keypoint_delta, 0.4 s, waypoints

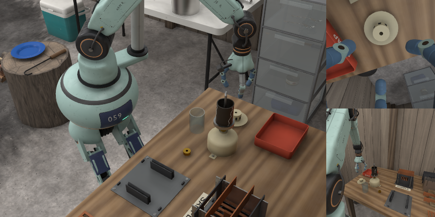R 240 827 1134, 1 100 1, 0 -1 100, 76, tips 0 -46 146, 40 23 146, -40 23 146. Base. Camera 989, -3 63 78, 100 4 0

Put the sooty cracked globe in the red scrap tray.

R485407468498500497498500506t500500501i500500500m499501500 B500500500
